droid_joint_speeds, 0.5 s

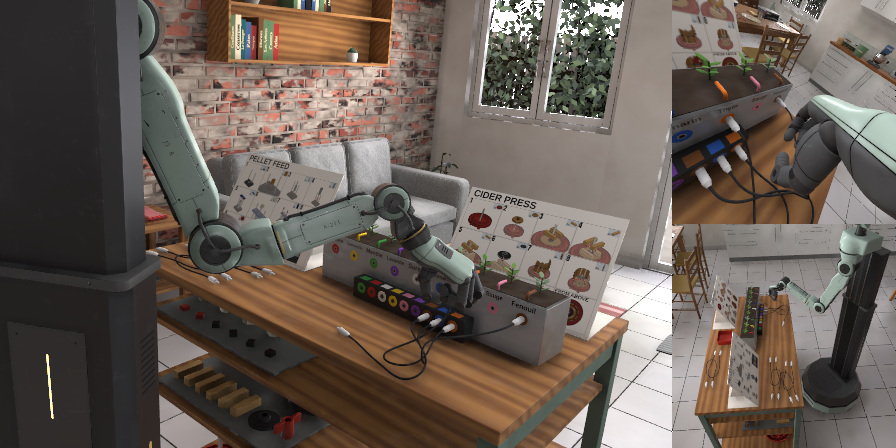R joints 69 16 95 -10 -73 33, 295 -582 966, 19 -4 -98, -15 -99 1, 11, tips 22 35 128, 23 78 130, 8 52 89, -13 49 80. Torso joints 767. Base. Camera -909 -567 1468, 94 18 -28, 20 -98 5

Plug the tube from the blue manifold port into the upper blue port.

[0.19, -0.42, 0.40, 0.78, -0.03, -1.02, 0.90, 0.000, 0.000, 0.000, 0.000, 0.000, 0.000, 0.000, 0.000, 0.000, 0.000, 0.000, 0.000, 0.000, 0.000, 0.000, 0.000]
